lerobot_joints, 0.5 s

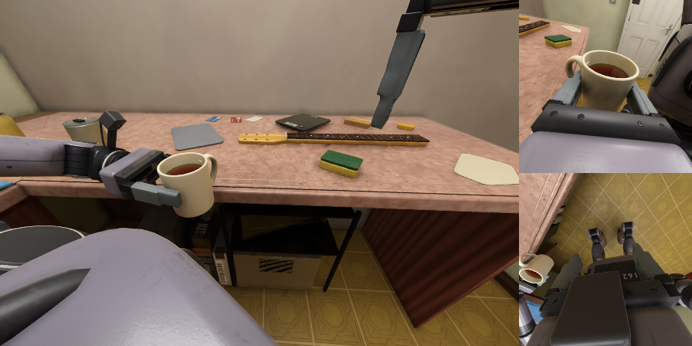R joints 152 -3 -112 65 -25 100 -119, 341 21 474, 0 0 -100, 0 -100 0, 94. L joints 53 139 -76 134 17 65 -117, 240 321 331, 49 -86 -14, -87 -49 0, 78. Torso joints 210. Camera 127 57 519, 65 53 -55, 64 -77 0
{"right_j1.pos": 151.9, "right_j2.pos": -2.6, "right_j3.pos": -112.0, "right_j4.pos": 64.8, "right_j5.pos": -25.4, "right_j6.pos": 100.3, "right_j7.pos": -119.4, "right_grip.pos": 100, "left_j1.pos": 52.7, "left_j2.pos": 139.5, "left_j3.pos": -76.0, "left_j4.pos": 134.3, "left_j5.pos": 17.0, "left_j6.pos": 64.6, "left_j7.pos": -116.6, "left_grip.pos": 83, "t1.pos": 209.8}

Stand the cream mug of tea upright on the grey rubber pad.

{"right_j1.pos": 152.0, "right_j2.pos": -2.6, "right_j3.pos": -112.0, "right_j4.pos": 64.8, "right_j5.pos": -25.4, "right_j6.pos": 100.4, "right_j7.pos": -119.4, "right_grip.pos": 100, "left_j1.pos": 50.9, "left_j2.pos": 136.9, "left_j3.pos": -68.3, "left_j4.pos": 122.1, "left_j5.pos": 26.2, "left_j6.pos": 54.2, "left_j7.pos": -109.4, "left_grip.pos": 72, "t1.pos": 209.4}
